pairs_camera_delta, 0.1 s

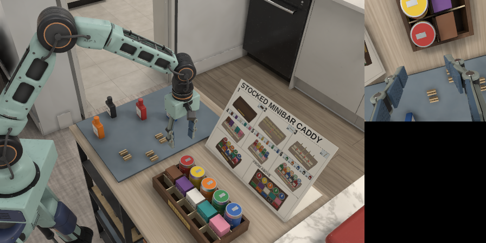R -3 53 1228, -2 74 67, -82 37 -43, 69. Base. Camera 1909, 2 -74 -67

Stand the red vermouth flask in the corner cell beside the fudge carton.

position x=-26 y=-28 z=+36 rotation rx=+0.0 ry=+0.4 rz=+0.3 | base forward=+0 left=+0 turn_left=+0.0
